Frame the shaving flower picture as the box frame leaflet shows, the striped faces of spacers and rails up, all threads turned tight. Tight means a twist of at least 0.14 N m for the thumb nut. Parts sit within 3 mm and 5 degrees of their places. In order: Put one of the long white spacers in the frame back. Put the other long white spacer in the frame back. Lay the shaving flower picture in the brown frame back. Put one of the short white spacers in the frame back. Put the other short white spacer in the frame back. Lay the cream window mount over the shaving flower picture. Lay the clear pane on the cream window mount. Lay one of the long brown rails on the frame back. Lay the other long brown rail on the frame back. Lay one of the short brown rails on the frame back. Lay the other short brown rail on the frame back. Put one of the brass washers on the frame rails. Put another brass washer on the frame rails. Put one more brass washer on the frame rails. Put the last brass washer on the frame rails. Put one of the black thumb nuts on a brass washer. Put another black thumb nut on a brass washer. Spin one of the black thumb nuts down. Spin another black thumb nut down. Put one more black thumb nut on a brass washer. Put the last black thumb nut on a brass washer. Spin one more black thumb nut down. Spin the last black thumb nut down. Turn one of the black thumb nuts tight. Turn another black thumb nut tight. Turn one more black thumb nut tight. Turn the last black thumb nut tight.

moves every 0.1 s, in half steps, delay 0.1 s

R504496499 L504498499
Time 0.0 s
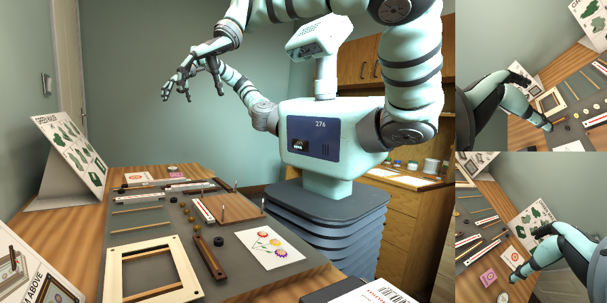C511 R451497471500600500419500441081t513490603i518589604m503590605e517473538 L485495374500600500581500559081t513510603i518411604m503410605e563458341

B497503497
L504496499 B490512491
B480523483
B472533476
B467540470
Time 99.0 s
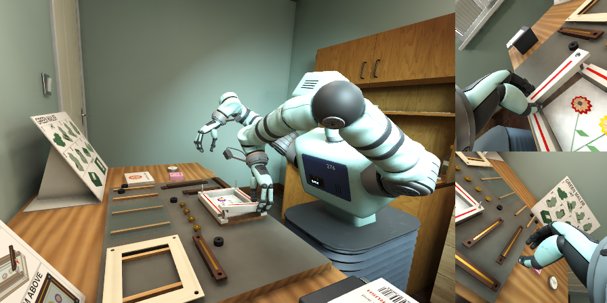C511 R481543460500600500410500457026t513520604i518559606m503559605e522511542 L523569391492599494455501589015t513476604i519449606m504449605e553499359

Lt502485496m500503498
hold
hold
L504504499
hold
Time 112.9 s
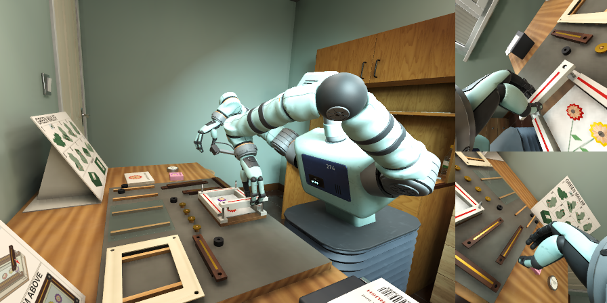C511 R481543460500600500410500457026t513520604i518559606m503559605e522511542 L518563389506600504458499591015t512476604i517448605m503448605e555495360

hold
hold
L504498499
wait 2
L504506499
L504514499498500502500
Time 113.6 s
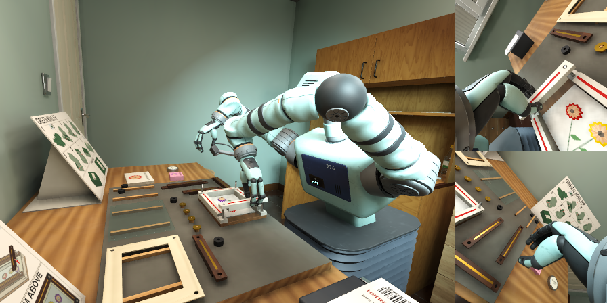C511 R481543460500600500410500457026t513520604i518559606m503559605e522511542 L518564389506600504457499591015t512476604i517448605m503448605e555496360

L504516499
L502520498498500500500
L502516498498500500500
L502510498
L502502500
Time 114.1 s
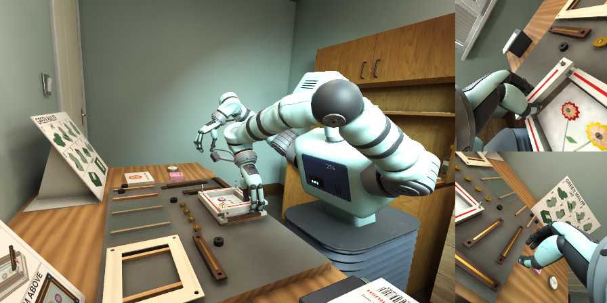C511 R481543460500600500410500457026t513520604i518559606m503559605e522511542 L518568389505600502458500591015t512476604i517448605m503448605e553498360

L504500499
L504500499
L502500500
L502504500
L502506500
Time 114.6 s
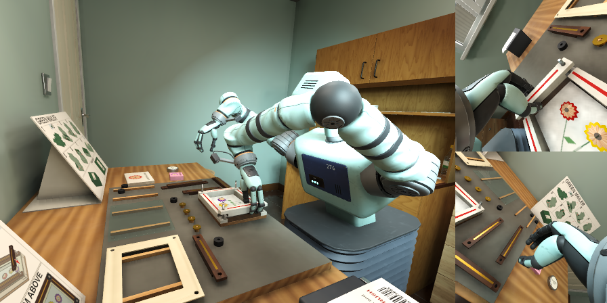C511 R481543460500600500410500457026t513520604i518559606m503559605e522511542 L518569389505600502458500591015t512476604i517448605m503448605e553499359

L504504499
L504502499
hold
hold
hold
L502492500
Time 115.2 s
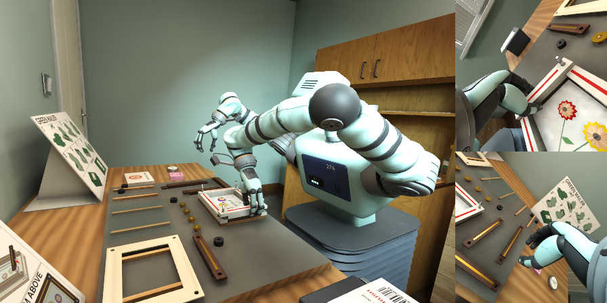C511 R481543460500600500410500457026t513520604i518559606m503559605e522511542 L518571389505600502458500591015t512476604i517448605m503448605e552500359

L502486500
hold
hold
hold
L504500499
L506502499
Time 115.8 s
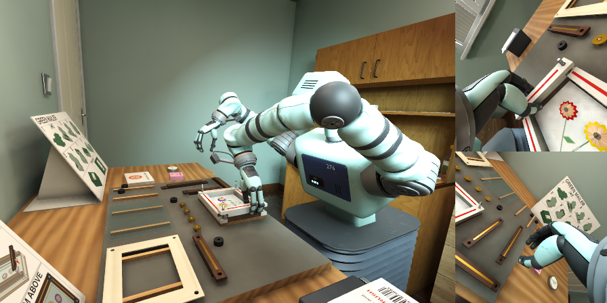C511 R481543460500600500410500457026t513520604i518559606m503559605e522511542 L518569389505600502457500591015t512476604i517448605m503448605e553499360

L504502499
hold
L504500499
L504500499
L502500498
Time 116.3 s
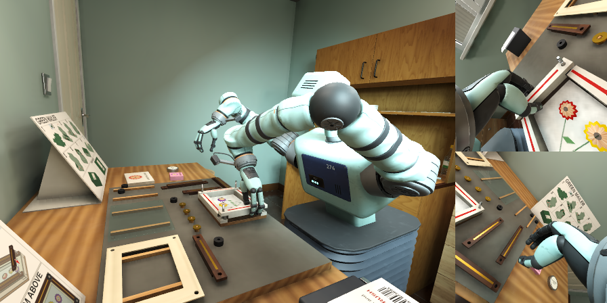C511 R481543460500600500410500457026t513520604i518559606m503559605e522511542 L518570389505600502457500591015t512476604i517448605m503448605e552500359

hold
hold
L502498500500500502500
L502500500
L502500500498500502500
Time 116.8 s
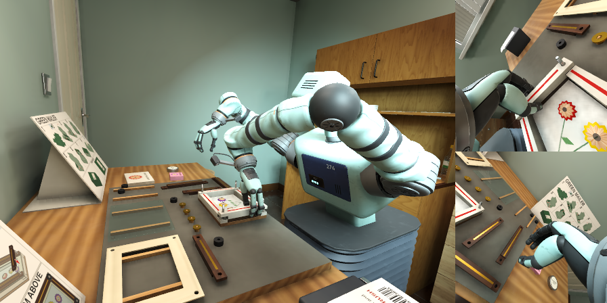C511 R481543460500600500410500457026t513520604i518559606m503559605e522511542 L518571389504600502457500590015t512476604i517448605m503448605e552500359

L502500500
L504500499500500502500
hold
hold
hold
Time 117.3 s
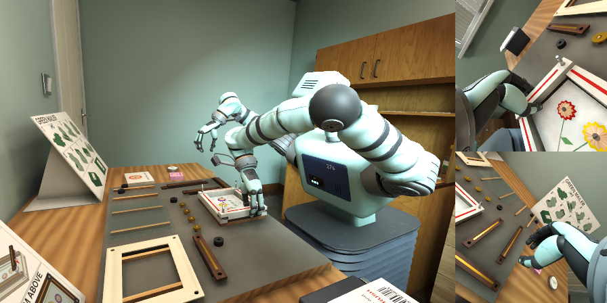C511 R481543460500600500410500457026t513520604i518559606m503559605e522511542 L518571389503600502457500590015t513476604i517448605m503448605e552501359

L502496500
Lt501488497i500508498m500504499
Lt500496499i500503499m500501499
Lt500501500i500499500m500499500
L504496499t500501500i500499500m500499500
Lt500502500i500498500m500498500
Lt500502500i500498500m500497500
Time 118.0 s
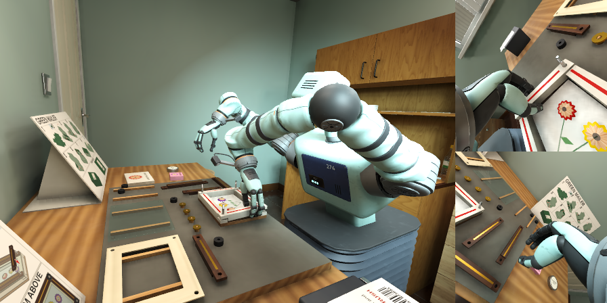C511 R481543460500600500410500457026t513520604i518559606m503559605e522511542 L518571389503600502457500590019t512478604i518447606m503446605e552500359

Lt500504500i500496500m500496500
Lt500503500i500495500m500496500
Lt500501500
hold
hold
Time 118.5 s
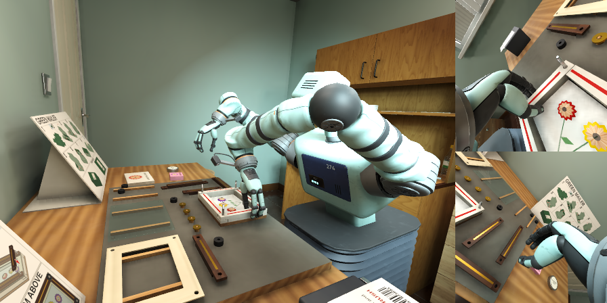C511 R481543460500600500410500457026t513520604i518559606m503559605e522511542 L518571389503600502457500590027t512480604i518441606m503441605e552500359

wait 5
R504498497500502500500t500498500i500502500m500502500 L502494500
R506500491500510500500 L502482500
R509506484500520500500i500501500 L504466497
R513512471500534500500 L506444497500502500500
R517518460500546502500 L507428493500508500500e527460503
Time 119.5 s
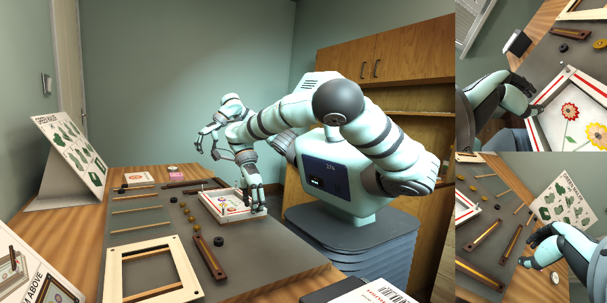C511 R482545458501600500405500468030t512518604i518561606m503560605e520509539 L518566389503600502458500591027t512480604i518441606m503441605e554498359

R522522453500554502500 L512434474500530502500
R524526449500560500500 L519450456498552502500
R525526445500562500500 L523466447498560500500
R525526447500564500500e465462380 L525476447500562500500
R524526449500564500500 L523480447500564502500
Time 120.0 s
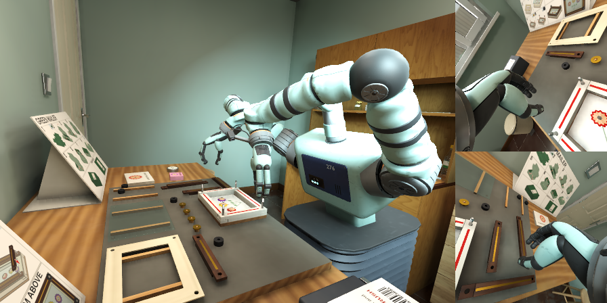C511 R488553443500600500404500529030t512518604i518561606m503560605e506496509 L522552377502600500503500600027t512480604i518441606m503441605e570485349

R522526449500562500500 L523480447500564502500
R521526448498562500500 L524480449500564500500
R524526449498562500500 L524478449500564500500
R522524453500558500500 L524480449500562502500e583542416
R519522456500554500500 L524480449500562502500e585556418
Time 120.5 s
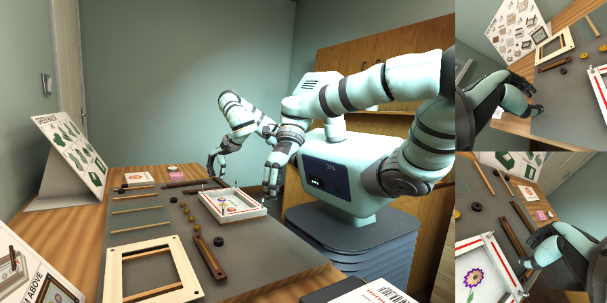C511 R494561429500600500437500578030t512518604i518561606m503560605e502497480 L528547363501600500561500579027t512480604i518441606m503441605e593489328

R514518465500542500500 L522482449500560500500
R513510479500528500500 L519482456500554500500
R507504493498514500500 L517484469500542500500
L510488478500530500500
L504492489500516500500
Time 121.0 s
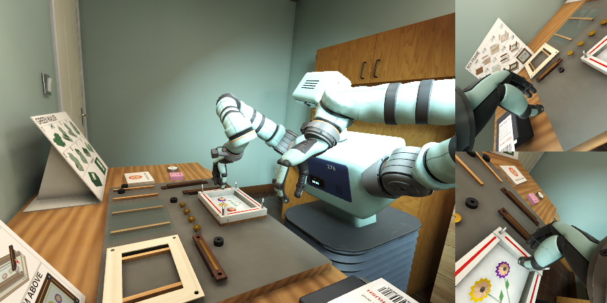C511 R496565423500600500458500591030t512518604i518561606m503560605e501500471 L533543352500600500590500544027t512480604i518441606m503441605e613500315

hold
R500498502500500500500
hold
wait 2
R501496504 L501496504
R499496506 L501496506
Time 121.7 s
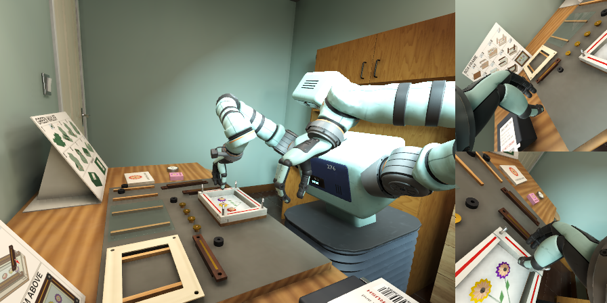C511 R496565423500600500458500591030t512518604i518561606m503560605e501500471 L533543351500600500590500543027t512480604i518441606m503441605e614501315

hold
hold
hold
R502510502
R502522502
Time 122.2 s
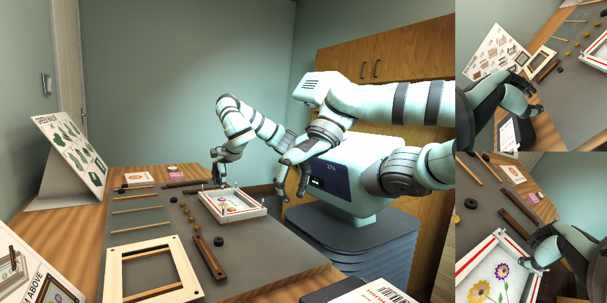C511 R496566423500600500457500590030t512518604i518561606m503560605e500501472 L533543351500600500590500543027t512480604i518441606m503441605e613500315

R500526502
R500524502t500503500i500496500m500497500
R502514502t500506500i500494500m500495500
R502502502i500494500
Rt500505500i500494500m500495500
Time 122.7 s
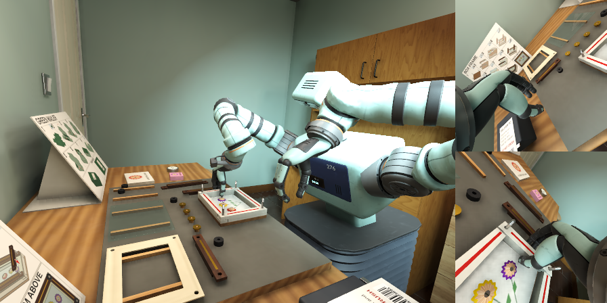C511 R496571423500600500457500591023t513521605i518556606m503557605e499504471 L532543351500600500590500543027t512480604i518441606m503441605e613501315

Rt500504500i500494500m500495500
Rt500499500i500497500m500495500
Rt500501499i500497499m500499499
Rt501508498i500494498m500499499
Rt502515496i499491497m501497498
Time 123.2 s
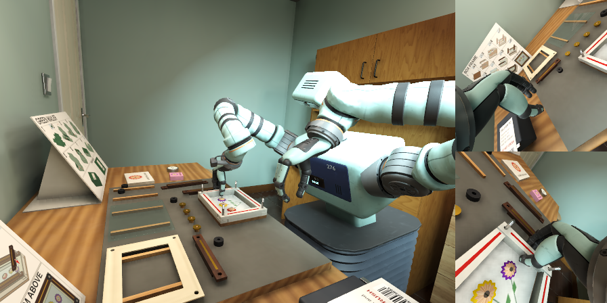C511 R496571423500600500458500591018t512523605i518553606m503553605e499504471 L533543352500600500590500543027t512480604i518441606m503441605e613501315

Rt502518494i499489496m501495498
Rt502517495
Ri500488496
Rt501516495
hold
R500496502507500505500
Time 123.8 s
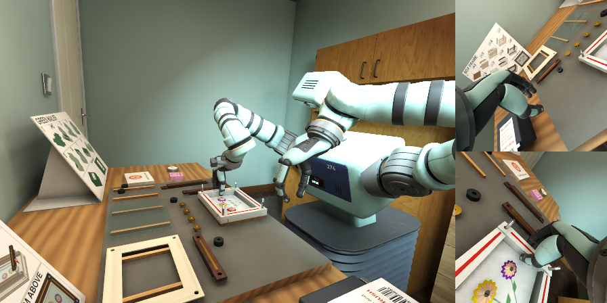C511 R496571423500600500457500591015t513525604i518552606m504553605e499504471 L533543352500600500590500543027t512480604i518441606m503441605e613501315

R502494502514500508500
R504494499516500507500
R502496500516500507500
R502498502509500506500
R502498502
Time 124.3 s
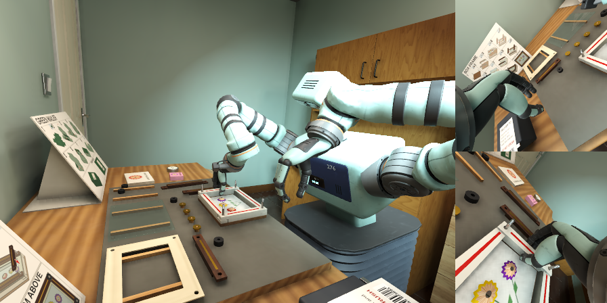C511 R496570423494599511458487590015t513525604i519552606m504553605e502502464 L533543351500600500590500543027t512480604i518441606m503441605e613500315

R500500502
R500502502
R501500504498500498500
R501502504495500497500
hold
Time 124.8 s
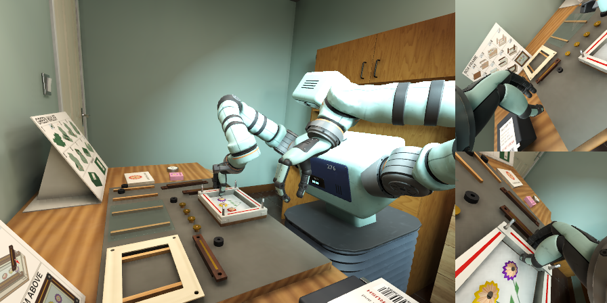C511 R496571423494599511458487590015t513525604i519552606m504553605e502502464 L533543351500600500590500543027t512480604i518441606m503441605e613500315

R501500504498500498500
hold
hold
Rt501508498i499494498m500497499
Rt500499500i500499500m500499500
Ri500501500m500501500
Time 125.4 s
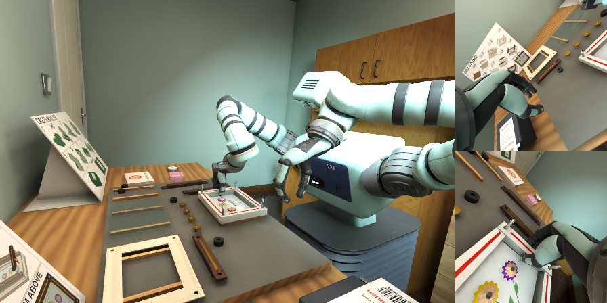C511 R496571423495599510458489590016t513525604i519553606m504553605e501502465 L533543351500600500590500543027t512480604i518441606m503441605e613501315

Rt500498500i500502500m500502500
Rt500498500i500502500m500503500
Rt500497500i500503500m500503500
Rt500495500i500503500m500503500
hold
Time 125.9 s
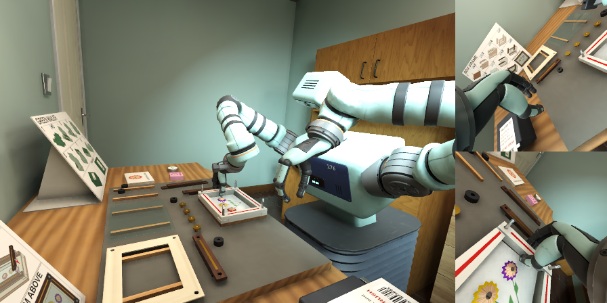C511 R496571423495599510458489590021t513523604i519556606m504557605e501502465 L533543351500600500590500543027t512480604i518441606m503441605e613501315

Rt500494501
R502500502t500494501
R502498502
R502490502t500494501
R500480502
R500472502t500501500i500502500
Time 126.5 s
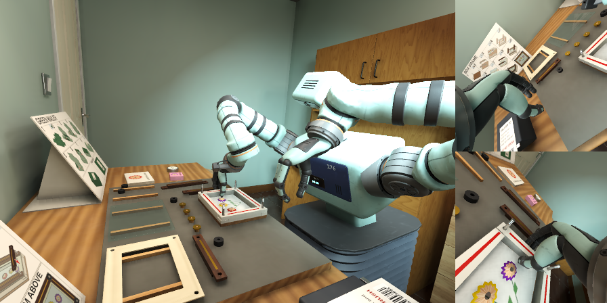C511 R496570423495599510458489590028t513518604i519558606m504558605e502502465 L533543351500600500590500543027t512480604i518441606m503441605e613501315

R502470502t500503500
R502480502i499501500
hold
Rt500501500
hold
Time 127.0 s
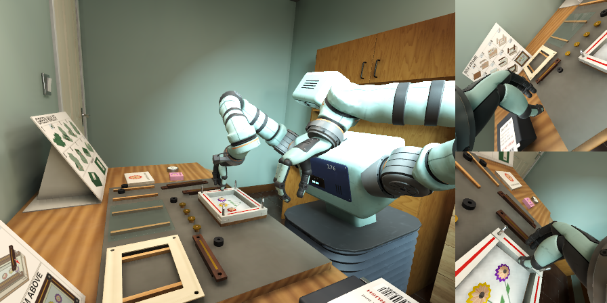C511 R496565423495599510458489590027t513519605i518559606m504558605e504498465 L533543351500600500590500543027t512480604i518441606m503441605e613501315

hold
Lt501503501i500496501m500503498
Lt500512502i498486502m501514489
Lt500522501i496477500m501520475
Lt500526498i495475497m501516466
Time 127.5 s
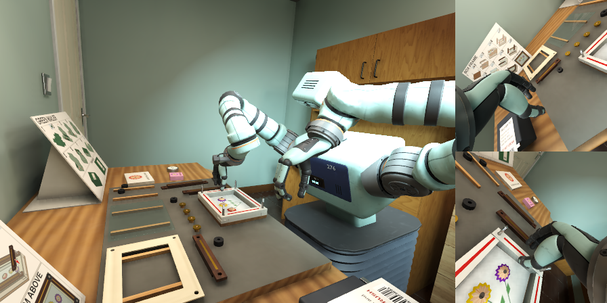C511 R496565423495599510458489590027t513519605i518559606m504558605e504498465 L533543351500600500590500543033t512487606i517432608m504450599e613501315

Lt501520497i497483496m501509472
hold
Lt500505499m501502494
Lm500501495
Lm500500496
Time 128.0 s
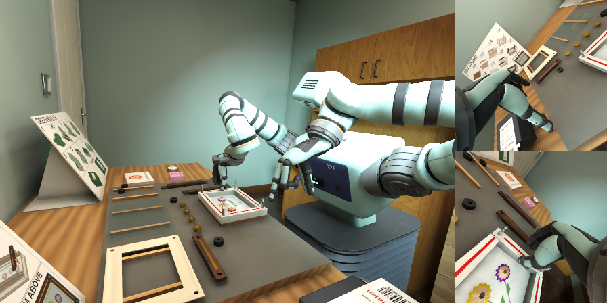C511 R496565423495599510458489590027t513519605i518559606m504558605e504498465 L533543351500600500590500543060t513511603i513413604m505464565e613501315

Rt500499500i500502500
Rt499492501i499510501m500491494
Rt499482501i497521501m500484480
Rt500474499i496526498m501479466
Rt500477498i496520497m502487466
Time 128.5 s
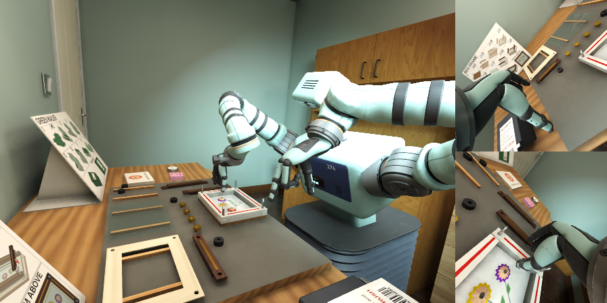C511 R496565423495599510458489590044t512504606i515579607m504542586e504498465 L533543351500600500590500543060t513511603i513413604m505463563e613501315

Rm501495477
Ri499505498m500499492
Rm500500496
hold
Rt501503501i500497501 Lt500496501i500501500
R495494495500492500500t501509501i500490501 L491502495t500491501i500507501
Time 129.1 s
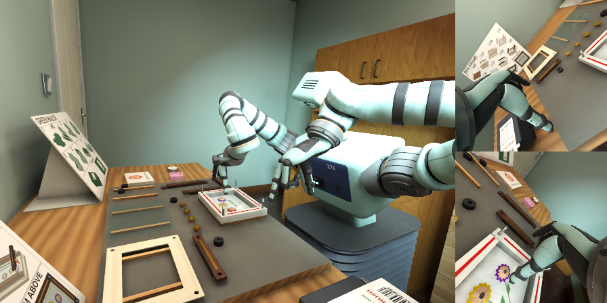C511 R496565423495599510458489590060t512490603i513589604m505537563e504498465 L533543351500600500590500543060t513511603i513413604m505463563e613501315

R489488482498484500500t500509501 L479508487t500491501i500511501
R479480463498472500500i500493501e505500485 L463516474502500502500i500503500
R468472445496460501500t500505500i500495500e511496480 L446522459t500495500
R457480428494448501500t500502500e508502476 L429530445503500504500t500495500i500500499
R451492417494438501500t500506501i500492501m500500499e500516476 L418538437505500503500i500503499
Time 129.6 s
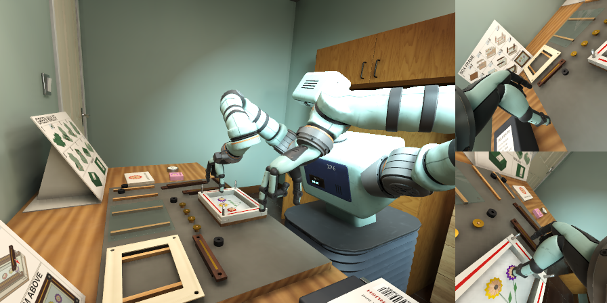C511 R491562415493600507440490580046t513499604i513578605m505537563e506497463 L524547345500600501590500543046t513501604i513421606m505463563e609502315

R448502412492434501500t500502500i499500500 L411540432505500503500t500498500
R446510410492434499500t500502500 L409542431503500504500t500495500i500503500e436520503
R446512410491434497500 L407542431503500506500t499500500i500501500
R446512410491434497500i500501500 L409542433503500506500t500501500
R446512410493432497500m500500501 L416538436503500506500t500502500
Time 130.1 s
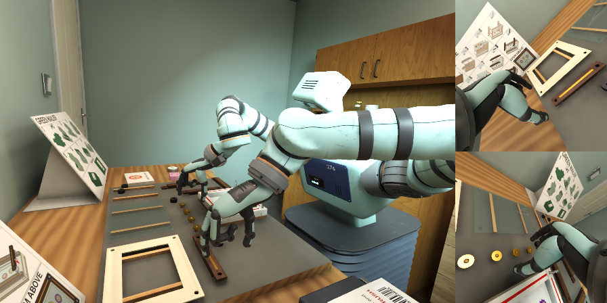C511 R475564387494600497404495526040t513503605i512576605m505537562e503506456 L497560325498600507591499542039t513496604i513425605m505463563e590509315

R446512410493432497500 L425532442
R448512414493438497500 L441524455501498504500
R452510421493444497500 L458516471501498504500
R463508438493452497500 L479508485501500504500
R474506456494466499500 L493500497
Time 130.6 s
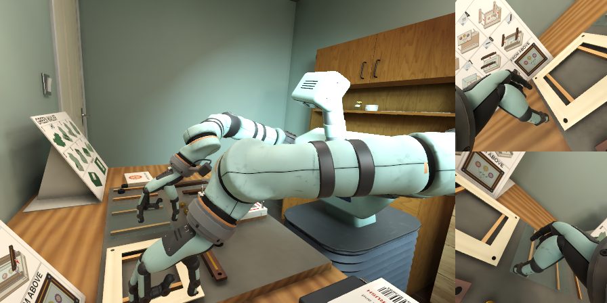C511 R460568363502600492405500469040t513503605i512576605m505537563e503521446 L480568312496599509590500543040t513497604i513425605m505463563e578517318

R486502478496480501500
R495498495
hold
hold
hold
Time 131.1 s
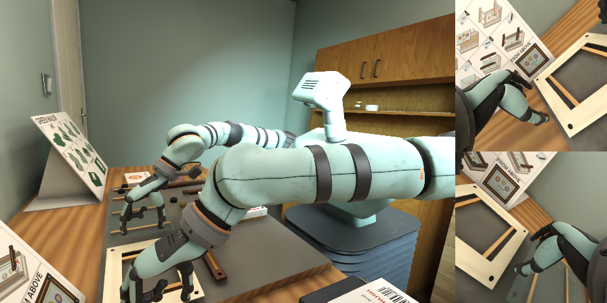C511 R457568358504600491410499457040t513503605i512576605m505537563e504524443 L479568312495599509590501543040t513497604i513425605m505463563e578517318

hold
hold
R503496506
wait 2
R505506505 L502504502
R505514503 L502512502
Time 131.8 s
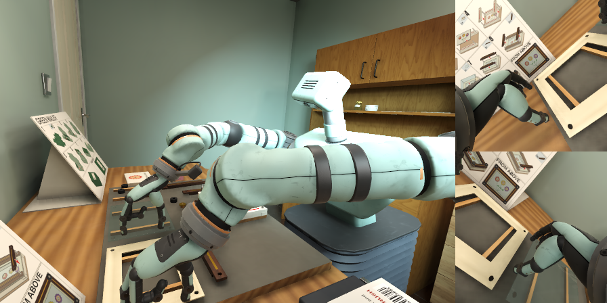C511 R458569358503600491410499457040t513503605i512576605m505537563e503525444 L479569312495599509590501543041t513497604i513425605m505463563e578518318

R503516504 L503516504
R503516504 L503516504
R503512504 L502512502
R505506503 L501506504
R506502499 L499500508
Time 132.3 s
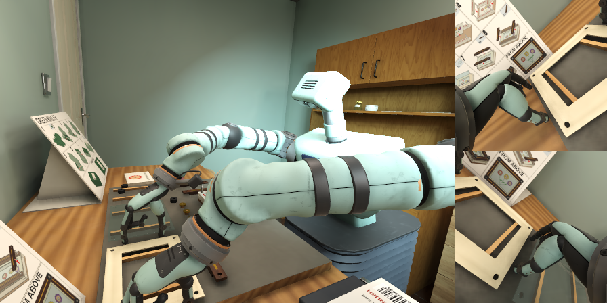C511 R458573358503600491410499457040t513503605i512576605m505537563e503527443 L479573312495599509590501543041t513497604i513425605m505463563e577519318

R505498495 L498498513
R505498495 L498496513
R506498499 L498496511
R506496499 L499496508
R506496499 L499496508i500499500
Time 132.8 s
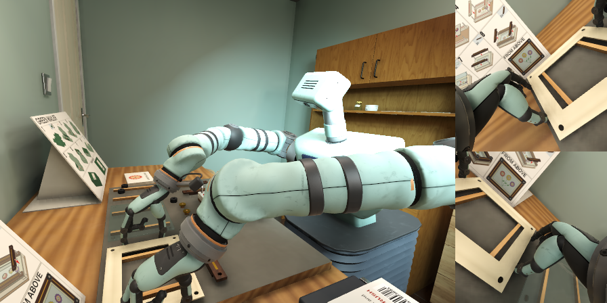C511 R458574356503600491410499457040t512503605i512576605m505537563e504527442 L479574313495599509590501543041t512497604i513425605m505463563e576519318

Ri501500500 L499496508
Lt502500500
Rt503499500i502500500 Lt503500500
R506494501 L501494506t504500500
R506488501t504499500 L501488506
R507480503 L501478508
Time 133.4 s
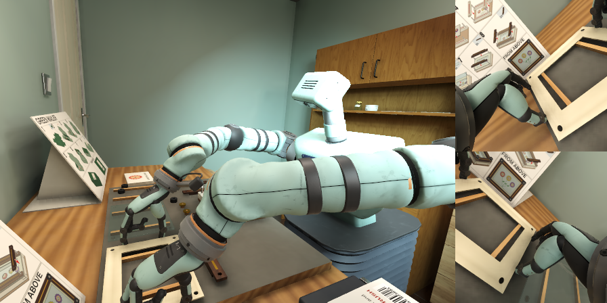C511 R458574356503600491409499458041t511503604i512576605m505537563e505527441 L478574314495599509590501543041t511497604i512424605m505463563e576519318

R510468510i503500500 L505468515t505500501i502500501
R516462522t505500500 L511462529
R525464540i503499500 L520464547t506500501
R532468555 L529468562500500500500t505500500
R535468563t505500500e471478568 L533470569t503493500i502507500m500500498
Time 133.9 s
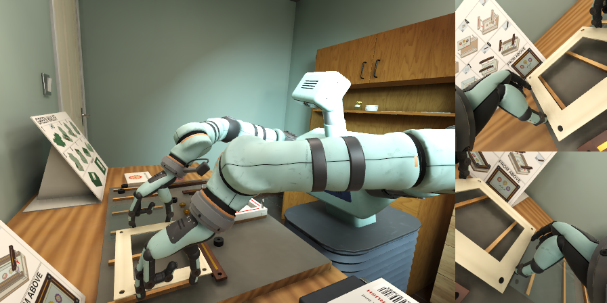C511 R462566362503600491409499458041t511503604i513576605m505537563e501521448 L482566320495599509590501543041t511497605i512424606m505463563e579515318

R538470564e478478569 L533470569t502486500i501513500m500500497
R538474564t505500500i502500501 L533472571t503484499i502516499
R538476564t506500500 L535476571t503489499i502511499m500500497
R538482564500498498500 L535484573t503498500i502503500m500500497
R538490566 L534490575t502504500i501497500
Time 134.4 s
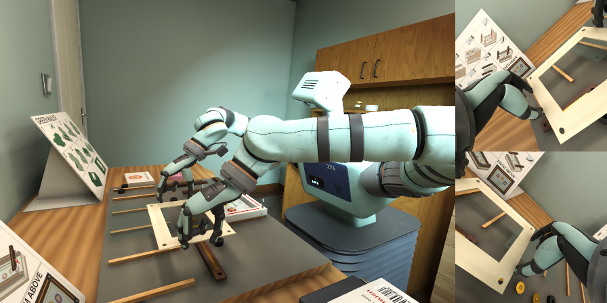C511 R472560382503599490410499457041t512502604i513575606m505537563e495512472 L492560339495599508590501543022t511484604i512436605m505463558e585507318

R536494567 L534494575500500500500t502506501i501495501m500500497e494480513
R538494566 L536496575t502507500i501494500
R538496566502498500500 L535496573i501495500m500500499
R538496566i501500500 L535496573t503506500i501495500m500500501
R538496564 L535496573m500500502
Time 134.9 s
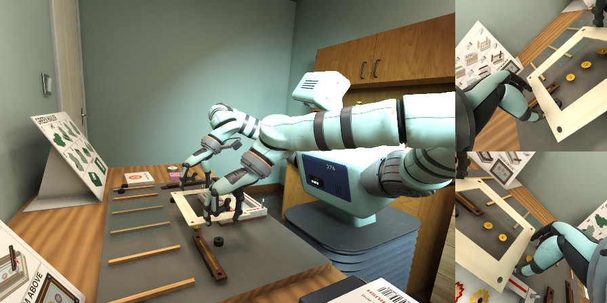C511 R481560401503600490410498457041t513503604i513575606m505537563e495508490 L501559358494600508590502544031t509491604i511430605m505463556e585502321

R538496566t505501501 L537496573t503505500i501496500m500500503
R538496566 L537496573m500500503
R536496565 L535498573
R535496561t504501500 L532498567m500500502
R532496553t501503500i501497500m500500499 L529496560
